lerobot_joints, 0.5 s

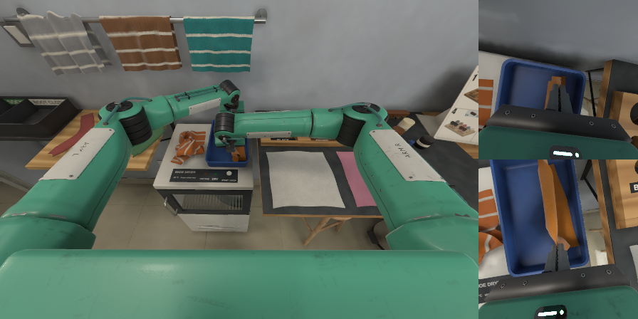R joints 82 12 -97 95 -122 85 -94, 605 28 859, 38 -8 -92, -1 -100 8, 2. L joints 82 10 -94 57 71 -63 53, 809 27 859, 38 -8 -92, -1 -100 8, 2. Torso joints 604. Base. Head 0 52. Camera 132 0 1387, 61 0 -79, 0 -100 0
{"right_j1.pos": 82.3, "right_j2.pos": 12.4, "right_j3.pos": -97.2, "right_j4.pos": 95.1, "right_j5.pos": -121.6, "right_j6.pos": 84.8, "right_j7.pos": -94.1, "right_grip.pos": 2, "left_j1.pos": 82.5, "left_j2.pos": 10.0, "left_j3.pos": -94.1, "left_j4.pos": 57.2, "left_j5.pos": 71.5, "left_j6.pos": -63.4, "left_j7.pos": 52.5, "left_grip.pos": 2, "t1.pos": 603.8, "forward.pos": 0.0, "left.pos": 0.0, "turn_left.pos": 0.0, "pan.pos": 0.1, "tilt.pos": 51.9}

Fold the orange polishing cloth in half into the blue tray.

{"right_j1.pos": 81.5, "right_j2.pos": 7.1, "right_j3.pos": -98.8, "right_j4.pos": 89.5, "right_j5.pos": -121.0, "right_j6.pos": 86.5, "right_j7.pos": -94.8, "right_grip.pos": 0, "left_j1.pos": 80.2, "left_j2.pos": 13.6, "left_j3.pos": -92.5, "left_j4.pos": 58.6, "left_j5.pos": 72.2, "left_j6.pos": -60.3, "left_j7.pos": 50.6, "left_grip.pos": 0, "t1.pos": 603.8, "forward.pos": -0.1, "left.pos": 0.0, "turn_left.pos": 0.0, "pan.pos": 0.2, "tilt.pos": 51.9}
